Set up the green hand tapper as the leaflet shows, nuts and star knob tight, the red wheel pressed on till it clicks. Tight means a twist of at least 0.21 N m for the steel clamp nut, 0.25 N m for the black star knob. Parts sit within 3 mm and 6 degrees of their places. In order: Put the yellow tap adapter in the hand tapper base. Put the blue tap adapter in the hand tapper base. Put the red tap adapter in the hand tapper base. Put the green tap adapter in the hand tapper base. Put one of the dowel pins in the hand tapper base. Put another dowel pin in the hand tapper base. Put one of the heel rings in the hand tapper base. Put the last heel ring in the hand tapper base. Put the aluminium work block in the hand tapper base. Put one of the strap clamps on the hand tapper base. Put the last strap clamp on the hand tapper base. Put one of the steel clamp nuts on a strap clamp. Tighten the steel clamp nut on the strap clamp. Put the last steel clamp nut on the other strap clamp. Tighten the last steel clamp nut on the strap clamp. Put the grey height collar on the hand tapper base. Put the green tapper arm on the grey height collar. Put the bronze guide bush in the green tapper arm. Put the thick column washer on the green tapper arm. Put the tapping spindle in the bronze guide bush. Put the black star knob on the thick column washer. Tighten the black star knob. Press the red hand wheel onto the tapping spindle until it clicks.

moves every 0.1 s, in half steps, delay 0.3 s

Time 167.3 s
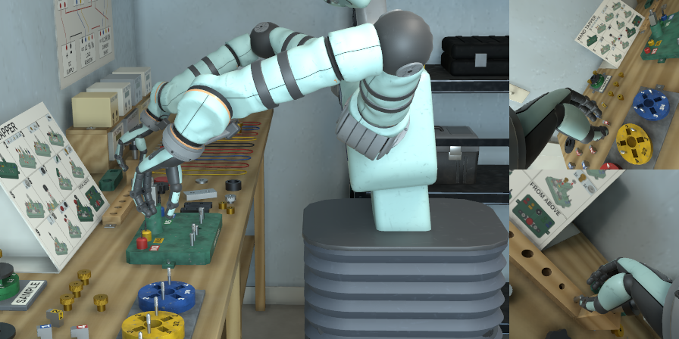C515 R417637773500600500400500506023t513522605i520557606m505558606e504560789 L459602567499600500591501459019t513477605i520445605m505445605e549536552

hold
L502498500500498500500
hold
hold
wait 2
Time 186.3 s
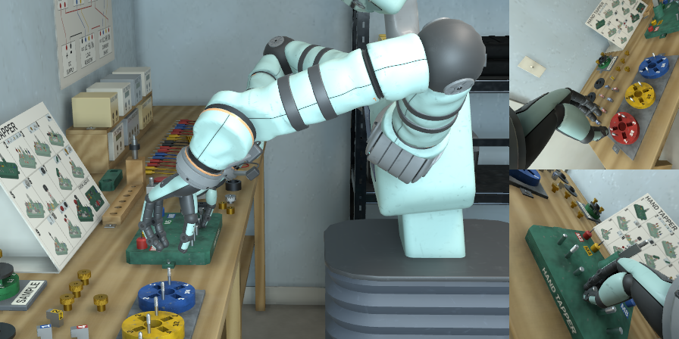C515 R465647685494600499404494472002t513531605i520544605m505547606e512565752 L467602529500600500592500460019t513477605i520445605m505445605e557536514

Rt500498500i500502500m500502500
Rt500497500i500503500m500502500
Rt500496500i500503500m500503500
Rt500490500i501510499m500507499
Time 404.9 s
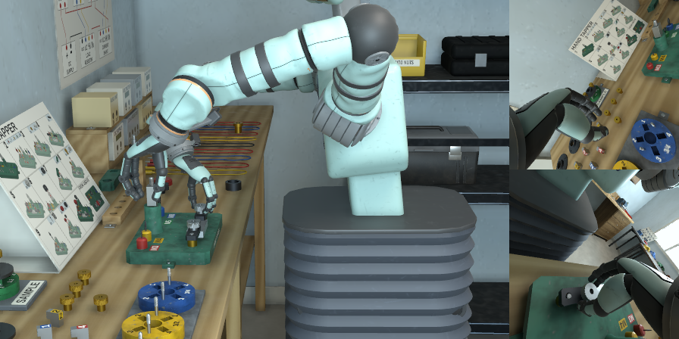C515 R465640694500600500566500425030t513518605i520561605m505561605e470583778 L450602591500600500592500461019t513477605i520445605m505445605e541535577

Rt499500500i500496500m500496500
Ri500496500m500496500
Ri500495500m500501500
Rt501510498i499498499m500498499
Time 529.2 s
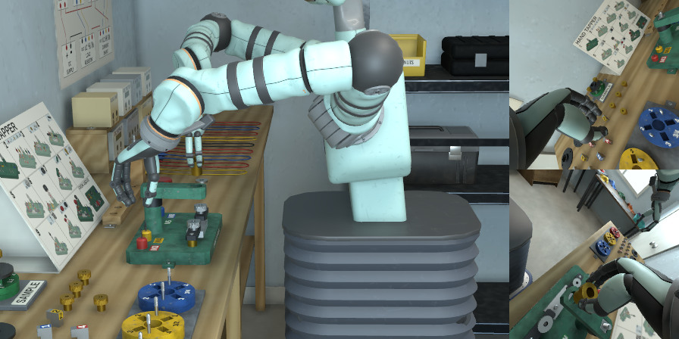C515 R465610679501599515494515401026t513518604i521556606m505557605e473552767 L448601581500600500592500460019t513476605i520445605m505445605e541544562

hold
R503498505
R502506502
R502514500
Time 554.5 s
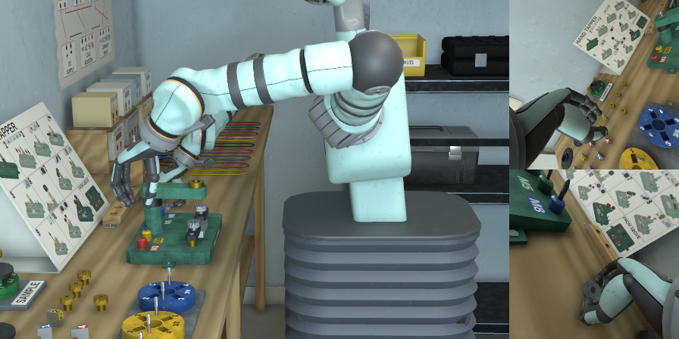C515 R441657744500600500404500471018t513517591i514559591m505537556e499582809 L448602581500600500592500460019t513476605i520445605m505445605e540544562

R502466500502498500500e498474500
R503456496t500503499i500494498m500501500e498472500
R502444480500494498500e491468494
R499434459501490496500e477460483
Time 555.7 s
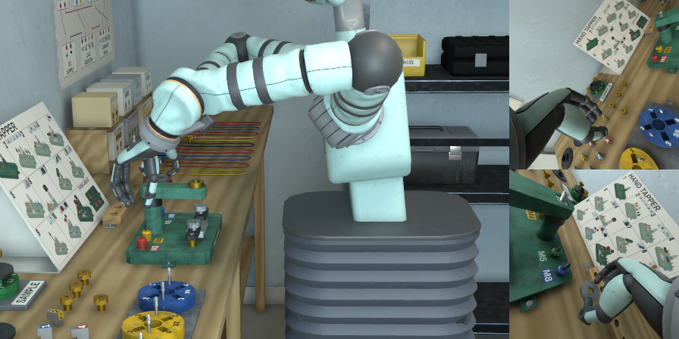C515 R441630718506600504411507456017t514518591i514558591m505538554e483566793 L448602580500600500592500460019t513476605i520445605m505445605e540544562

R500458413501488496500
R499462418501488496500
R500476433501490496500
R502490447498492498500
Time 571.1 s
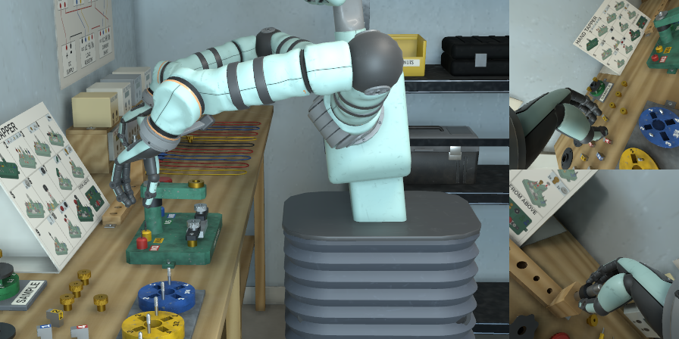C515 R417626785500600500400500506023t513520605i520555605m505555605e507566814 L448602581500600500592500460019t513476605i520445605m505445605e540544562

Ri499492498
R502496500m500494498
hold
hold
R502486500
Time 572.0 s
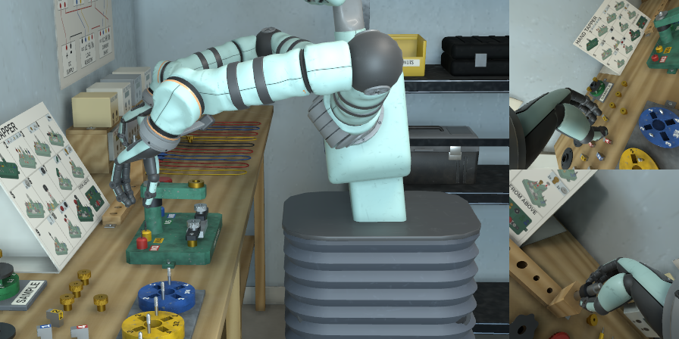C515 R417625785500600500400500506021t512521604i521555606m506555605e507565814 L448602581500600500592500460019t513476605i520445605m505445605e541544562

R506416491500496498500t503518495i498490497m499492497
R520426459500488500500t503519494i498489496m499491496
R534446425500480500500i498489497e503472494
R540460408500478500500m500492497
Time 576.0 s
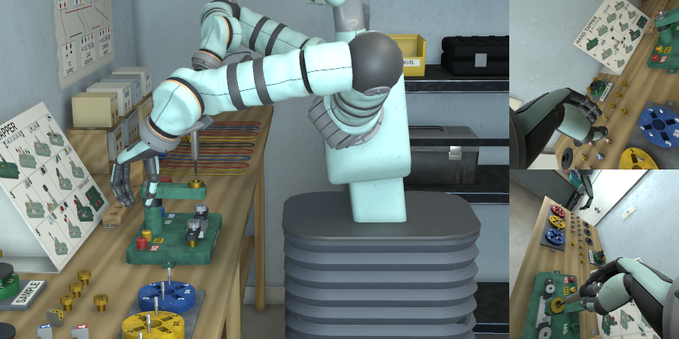C515 R464591680500600500431500427020t513522604i520555606m505554605e477544773 L448602580500600500592500460019t513476605i520445605m505445605e541544562

R504524503
R502522502
R502520502
R504516503
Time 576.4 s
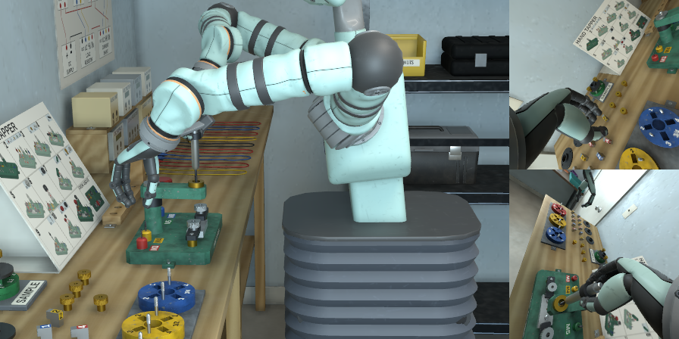C515 R464598681499600499431499427020t513522604i520555606m505554605e476548773 L448602581500600500592500460019t513476605i520445605m505445605e541544562

R504510503
R502504500
R502500500
R504500503
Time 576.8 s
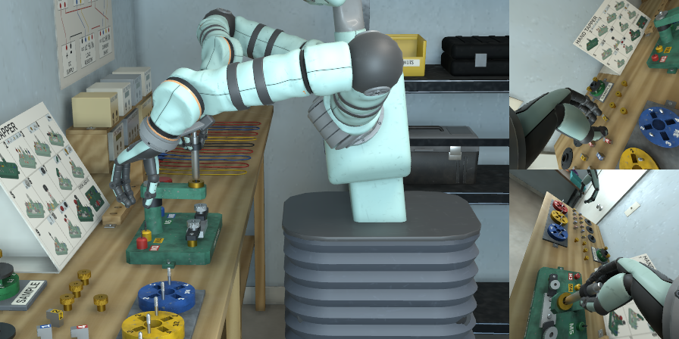C515 R464603681499600499431499427020t513522604i520555606m505554605e475551773 L448602580500600500592500460019t513476605i520445605m505445605e541544562

R504504503
R504506503
hold
R502498502
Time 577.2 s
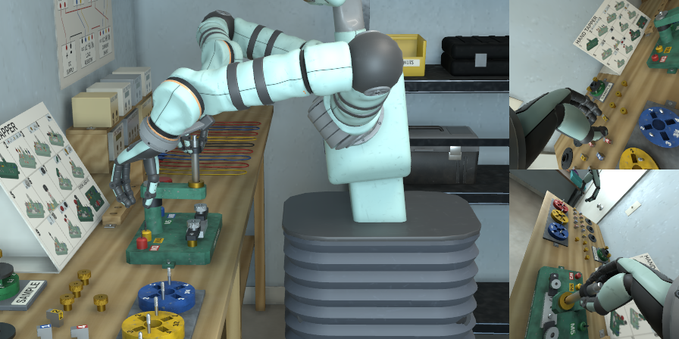C515 R464604681499600499431499428020t513522604i520555606m505554605e475552773 L448602580500600500592500460019t513476605i520445605m505445605e541544562

hold
hold
R504496501
hold
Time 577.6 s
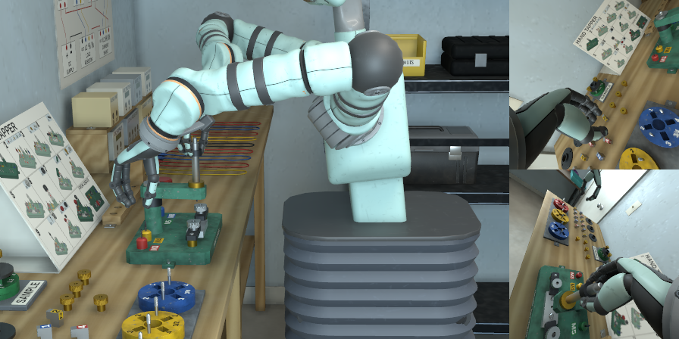C515 R464605681499600499431499427020t513522604i520555606m505554605e474553773 L448602580500600500592500460019t513476605i520445605m505445605e541544562

hold
R502508502
R504522503
R504532503
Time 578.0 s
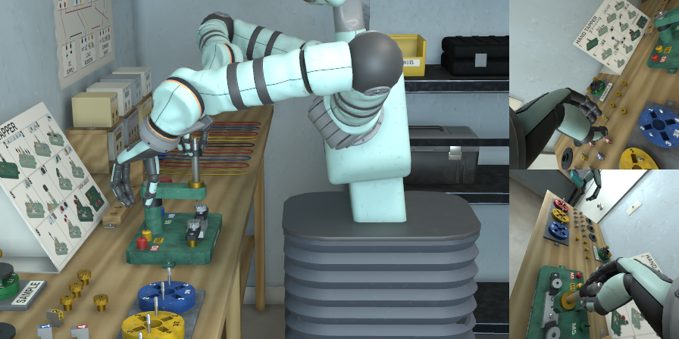C515 R464605680499600499431499428020t513522604i520555606m505554605e474552772 L448602580500600500592500460019t513476605i520445605m505445605e541544562

R502536502
R502532502
R504526503
R504518501
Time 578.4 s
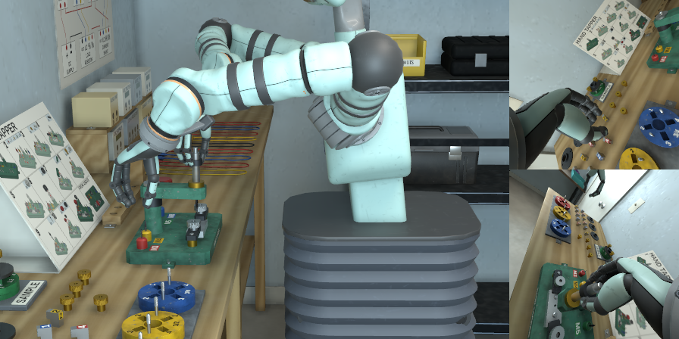C515 R464613681499600499431499427020t513522604i520555606m505554605e473558772 L448602580500600500592500460019t513476605i520445605m505445605e541544562

R504510501
R502506502
R502506502
R504502503
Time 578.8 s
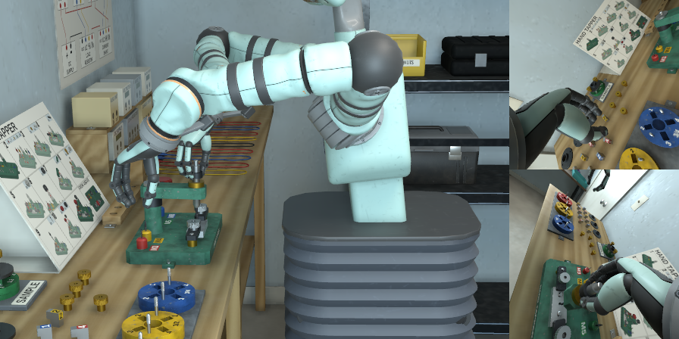C515 R464618680499600499431499427020t513522604i520555606m505554605e472562772 L448602580500600500592500460019t513476605i520445605m505445605e541544562

hold
hold
R502498502t502514496i498490497m500495498
Rt501505499i499497499m500498499
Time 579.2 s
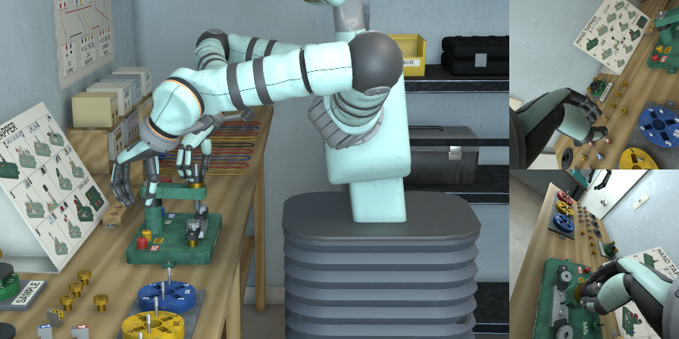C515 R464619681499600499431498428020t513522604i520555606m505554605e472563772 L448602580500600500592500460019t513476605i520445605m505445605e541544562

Rt500499500i500501500m500501500
Rt500499500i500502500m500502500
Rt500499500i500502500m500502500
Rt500498500i500502500m500503500
Rt500495500i500506500m500507501
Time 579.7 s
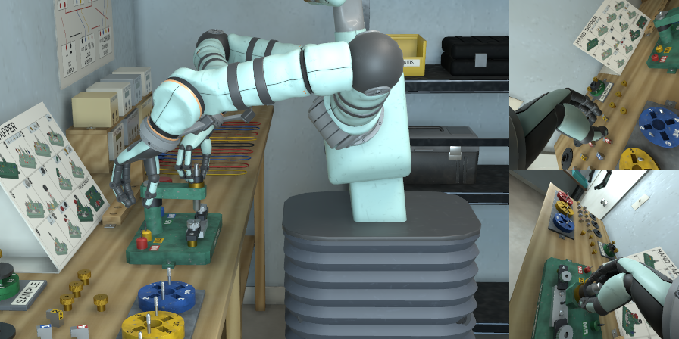C515 R464619681499600499431498427023t513520604i520557606m505555605e472563772 L448602580500600500592500460019t513476605i520445605m505445605e541544562

Rt500494500i500507500m500508501
Rt500496500
Ri500502500m501503500
hold
hold
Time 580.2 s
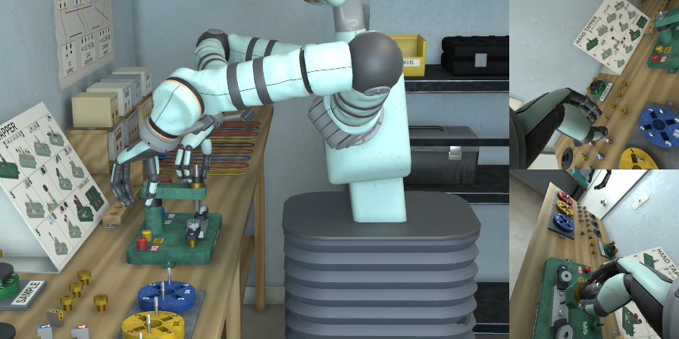C515 R464619681499600499431499428035t513515604i520563606m505562606e472563772 L448602580500600500592500460019t513476605i520445605m505445605e541544562

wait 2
R504484503t500496500i500505500m500505500
R504470503t500491500i500510500m500510500
R502456500
R501448506
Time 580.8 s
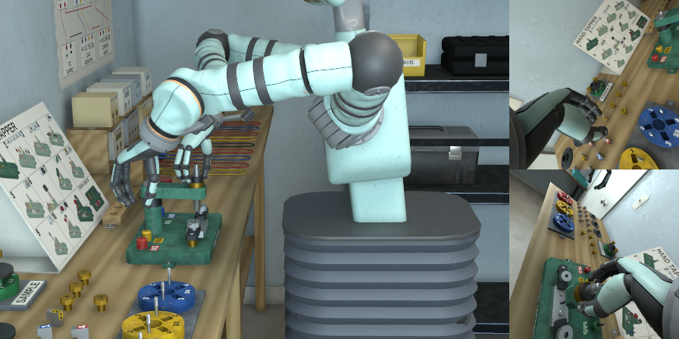C515 R464619681499600499431499428037t513514604i520564606m506564605e472562772 L448602580500600500592500460019t513476605i520445605m505445605e541544562

R491460537
R481480570500502498500
R477502589500504498500
R474518595500506500500
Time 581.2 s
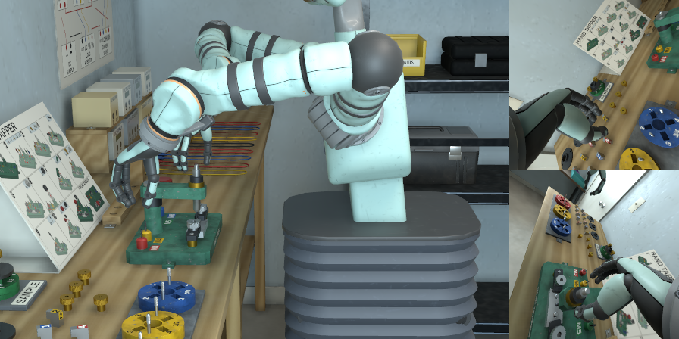C515 R464610682499600499431498427055t513506604i520573606m506573605e475556776 L448602580500600500592500460019t513476605i520445605m505445605e541544562

R474526595500506500500
R473528593502506500500
R473528593502504500500
R475528593500504500500
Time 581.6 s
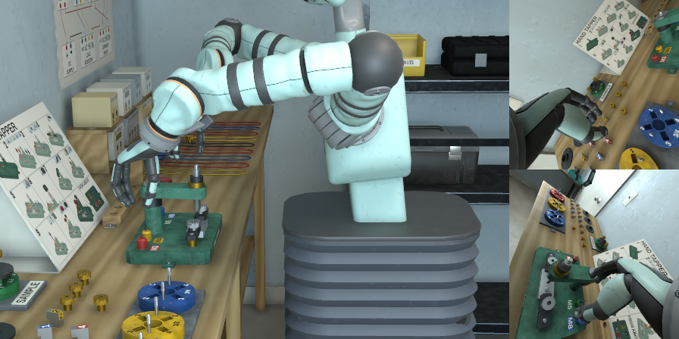C515 R457611701500600498429499430056t513505604i520574606m506574605e485560794 L448602581500600500592500460019t513476605i520445605m505445605e541544562

R474530595500506500500
R474530595502506498500
R472528595502506498500
R472528595
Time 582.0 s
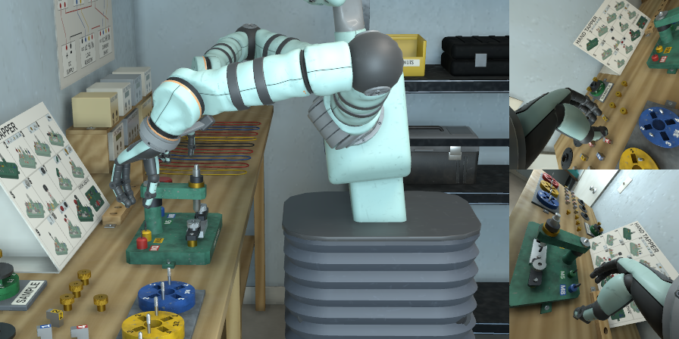C515 R450618722500600498426499432056t513505604i520574606m506574605e498564808 L448602580500600500592500460019t513476605i520445605m505445605e541544562

R475528593500504500500
R475528593502506500500
R473530593502506500500
R473530593
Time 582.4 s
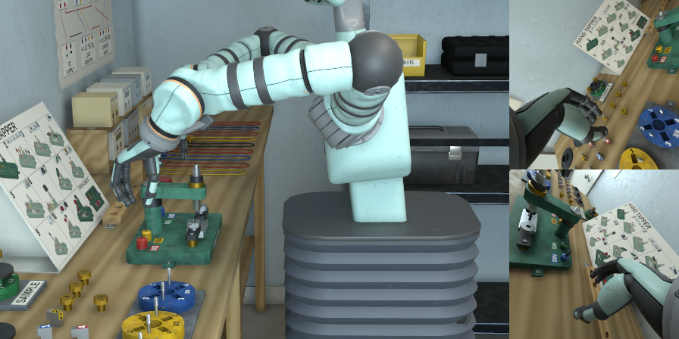C515 R443626743501600499424500435056t513505604i520574606m506574605e508566814 L448602581500600500592500460019t513476605i520445605m505445605e540544562

R476532587502504502500
R479532578502506502500
R485532558
R490530541502502500500
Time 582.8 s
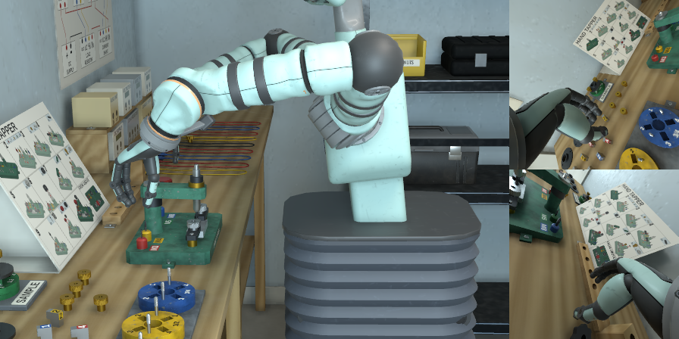C515 R437633763501600499422500438056t513505604i520574606m506574605e513569817 L448602581500600500592500460019t513476605i520445605m505445605e540544562

R494522523
R498514510500502500500
R502508502
hold
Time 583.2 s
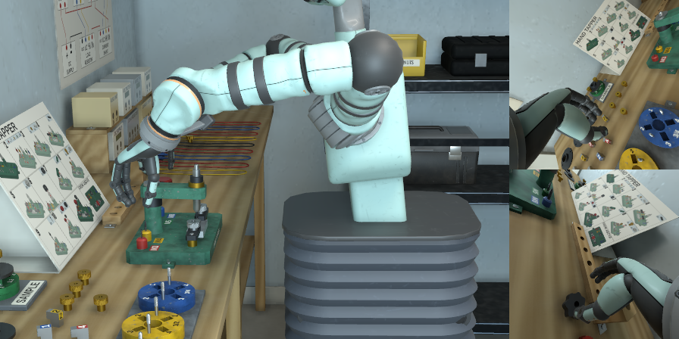C515 R433640775500600500420500440056t513505604i520574606m506574605e513572818 L448602581500600500592500460019t513476605i520445605m505445605e540544562

hold
hold
R502496500
hold
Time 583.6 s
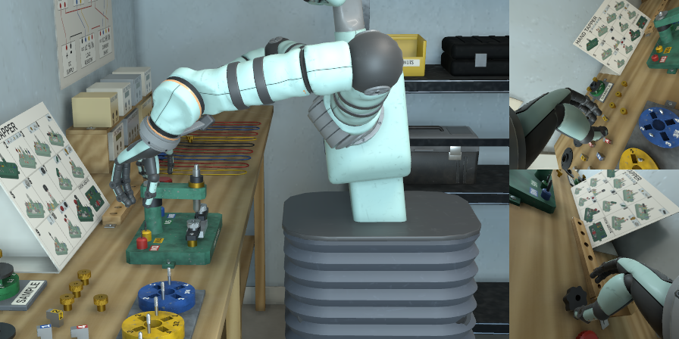C515 R433642776500600500420500440056t513505604i520574606m506574605e513573817 L448602581500600500592500460019t513476605i520445605m505445605e540544562

hold
hold
hold
R502498498
hold
R500496498
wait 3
R507508505
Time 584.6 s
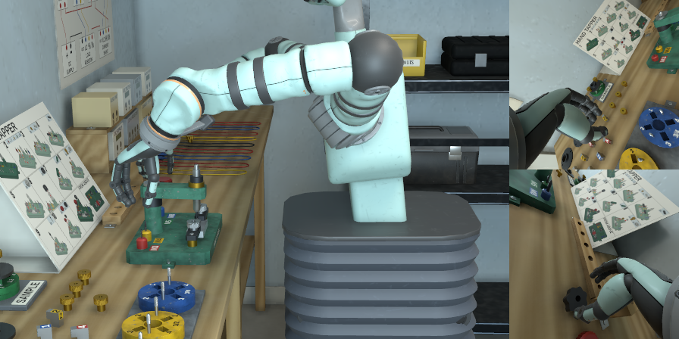C515 R432642775500600500420500440056t513505604i520574606m506574605e513573817 L448602581500600500592500460019t513476605i520445605m505445605e540544562

R511520508e500502500
R507524505
R502524500
R502522500
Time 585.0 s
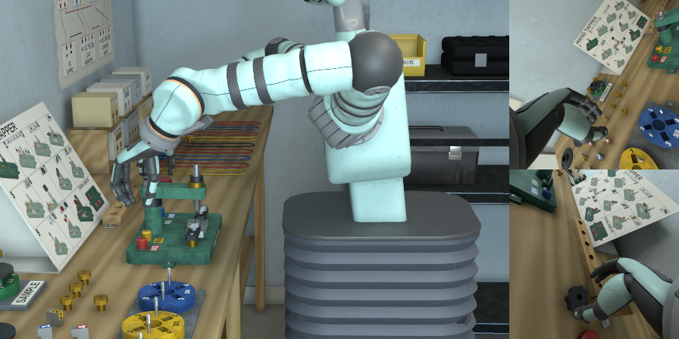C515 R433645776501600500420500440056t513505604i520574606m506574605e513573817 L448602581500600500592500460019t513476605i520445605m505445605e540544562

R502514500
R502506500
hold
hold
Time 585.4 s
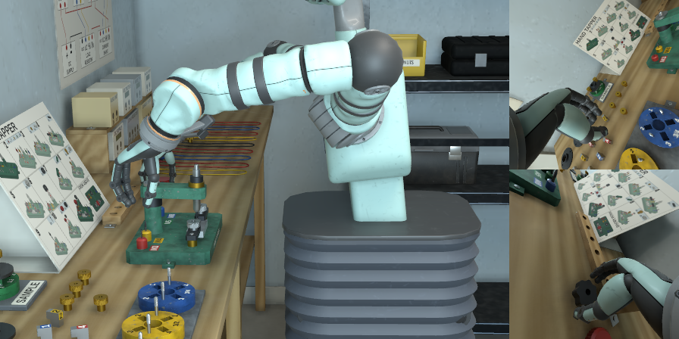C515 R433650776500600500420500440056t513505604i520574606m506574605e512575817 L448602581500600500592500460019t513476605i520445605m505445605e540544562

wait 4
Rt500506500i500497500m500495500
hold
Ri500497500m500495500
Rt500505500i500496500m500495500
Rt500504500m500495500
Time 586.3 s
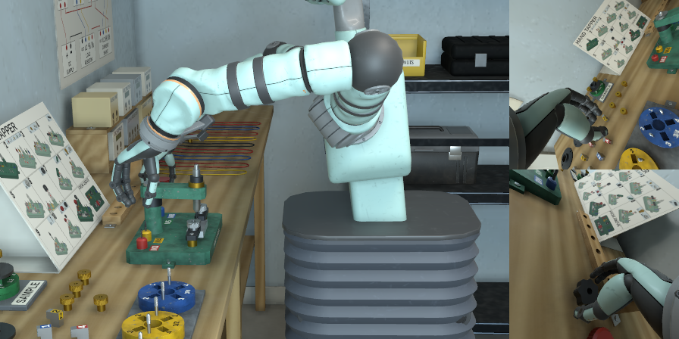C515 R433650776500600500420500440050t513509605i520572606m506570605e512576817 L448602581500600500592500460019t513476605i520445605m505445605e540544562

Rt500504500i500496500m500495500
Rt500504500i500495500m500495500
Rt500499500i500495500m500499500
Ri500494500
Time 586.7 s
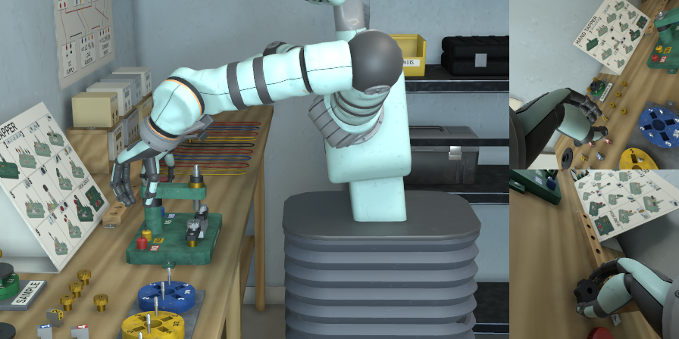C515 R433650776500600500420500440040t513513605i520567606m506565606e512576817 L448602581500600500592500460019t513476605i520445605m505445605e540544562

Rt500502499i500498499m500498499
Rt501510499i499497499m500495499
Rt501513498i499497499m500494498
Rt501510499i499497500m500496499
Rt500510499i500496500m500495499
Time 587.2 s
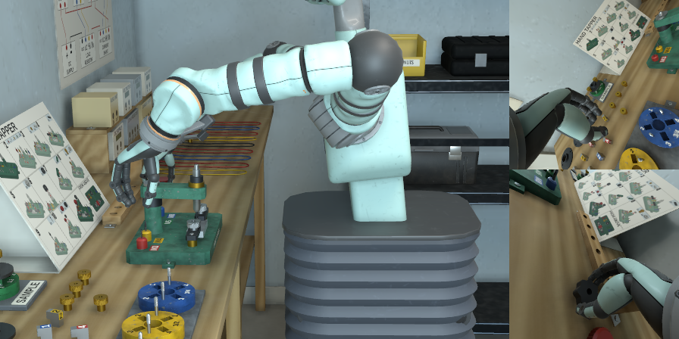C515 R433650776500600500420500440039t513512604i520564605m506564605e512576817 L448602581500600500592500460019t513476605i520445605m505445605e540544562

hold
Ri500495499
hold
R502492500t501511498i499495499m500494498
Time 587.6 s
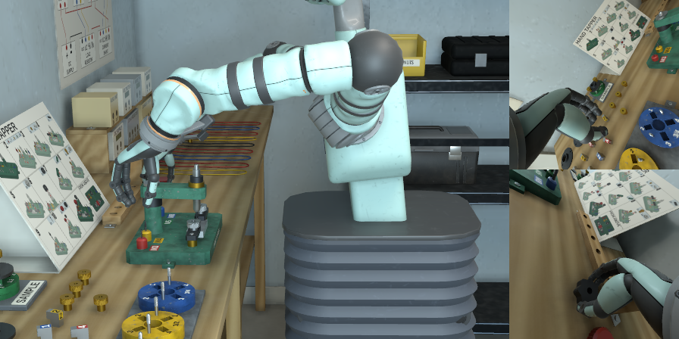C515 R433650776500600500420500440037t513514604i520565606m506564605e512576817 L448602581500600500592500460019t513476605i520445605m505445605e540544562

R502482500
R503470496
R502460490502498500500
R503454472t501512498
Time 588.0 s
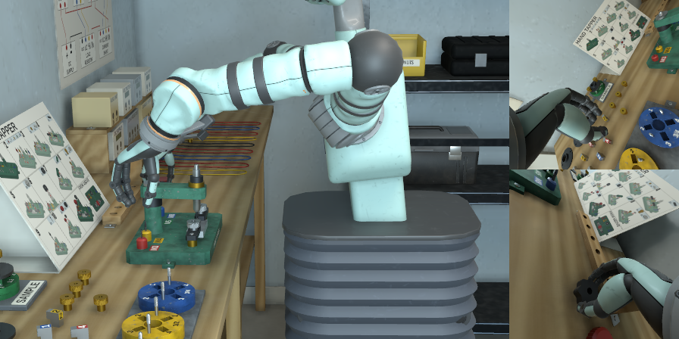C515 R433649777500600500420500440037t513514604i520564605m506563605e513575817 L448602581500600500592500460019t513476605i520445605m505445605e540544562

R504452444500498498500
R504452421503496496500t501513498i499494499m499494498
R505456407503494496500t501514498m499493498
R506458401503494496500
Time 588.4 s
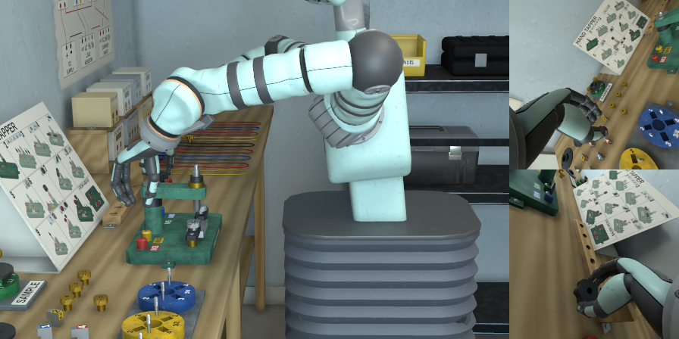C515 R434639770501600501421501439037t513514604i520564605m506563605e512571817 L449602581500600500592500460019t513476605i520445605m505445605e540544562

R506460399503494496500
R506460399501494496500e445484465
R506460399500494498500
R506462399502494498500
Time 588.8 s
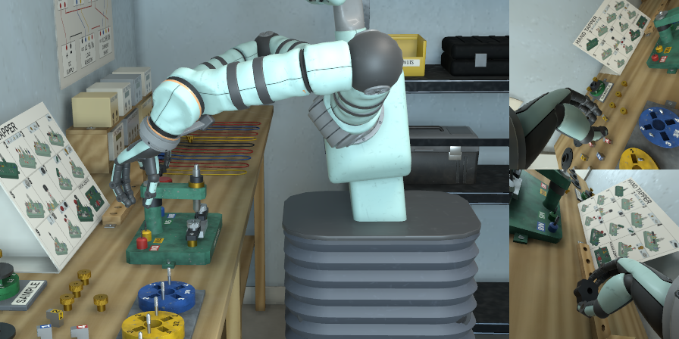C515 R435631748503600504423505436037t513514604i520564605m505563605e503568812 L448602581500600500592500460019t513476605i520445605m505445605e540544562

R506462399503494496500
R506460399501496496500
R506460399500496498500
R508462402503494496500
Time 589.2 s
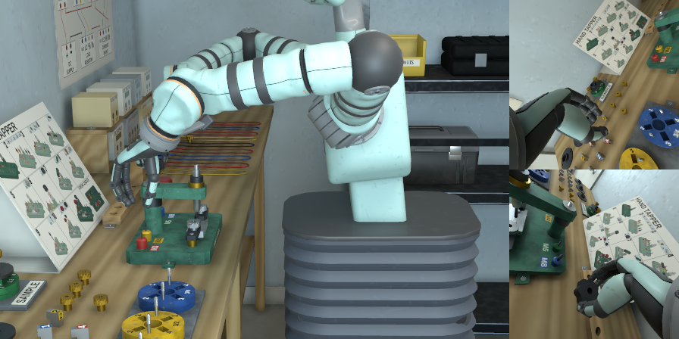C515 R437623726506600506426508433037t513514604i520564605m505563605e490564801 L448602581500600500592500460019t513476605i520445605m505445605e540544562

R508462402503494496500
R508464402500494498500
R507468408500494498500
R505476420500496498500
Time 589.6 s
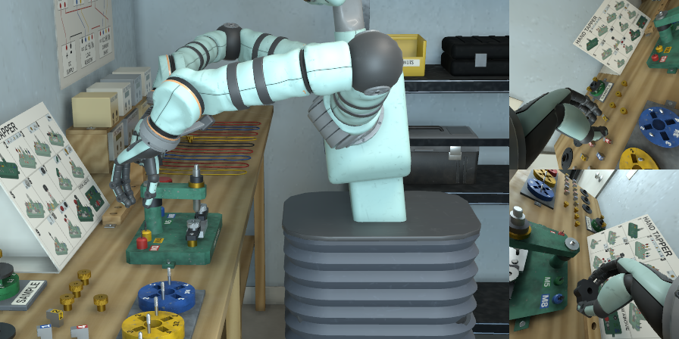C515 R438614703508599508429512430037t513514604i520564605m505563605e478559784 L448602580500600500592500460019t513476605i520445605m505445605e541544562

R504488434500498498500
R504500454500498500500
R504508476
R503508493t500513498
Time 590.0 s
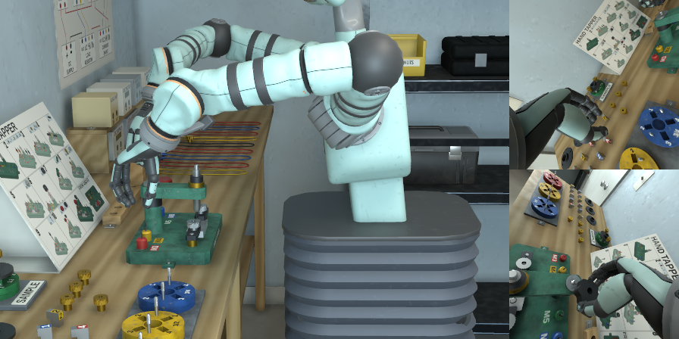C515 R440610684510599510432514428037t513514604i520564605m505563605e472556768 L448602580500600500592500460019t513476605i520445605m505445605e541544562

hold
hold
hold
hold
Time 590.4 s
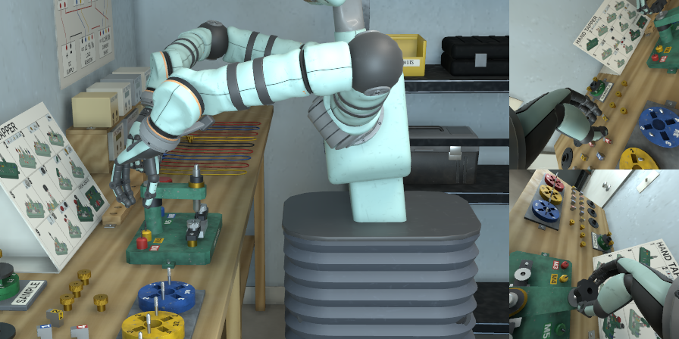C515 R440612680510599510432514428037t513514604i520564605m505563605e471557765 L448602581500600500592500460019t513476605i520445605m505445605e541544562

hold
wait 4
R503498505
hold
hold
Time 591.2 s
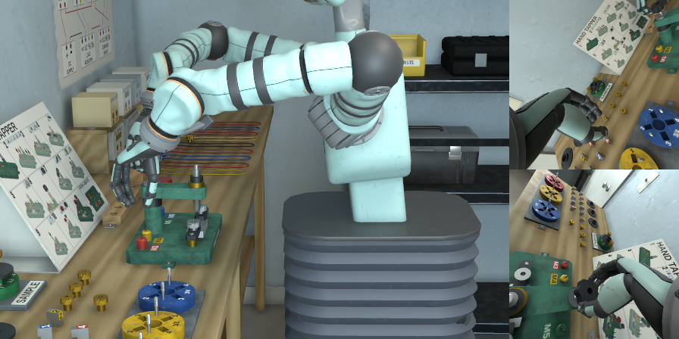C515 R440612681510599510432514428037t512514604i520564605m505563605e471557765 L448602581500600500592500460019t513476605i520445605m505445605e541544562

R502496502
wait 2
R502502502503500496500
R500508502503500493500
R500508500503500494500
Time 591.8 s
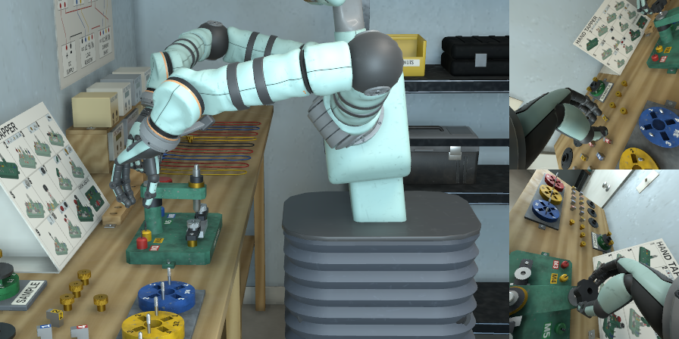C515 R440612681510599510432514428037t512514604i520564605m505563605e471557765 L448602580500600500592500460019t513476605i520445605m505445605e541544562

R502506502
R505502505
R507500505
R507498505493500507500
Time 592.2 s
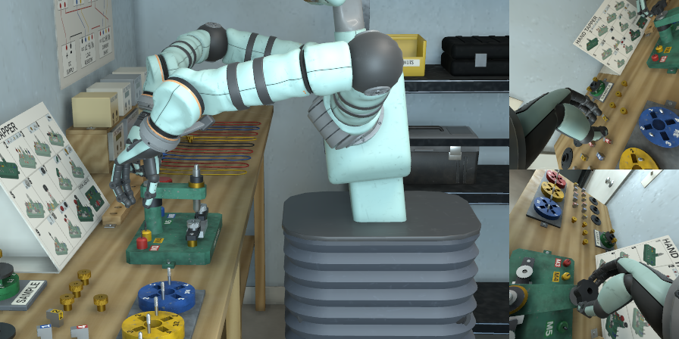C515 R440614681513598512433518428037t512514604i520564605m505563605e470558764 L448602580500600500592500460019t513476605i520445605m505445605e541544562

R507500507488500512500
R507500507488500512500
R505500505490500510500e505508519
R504500503493500507500
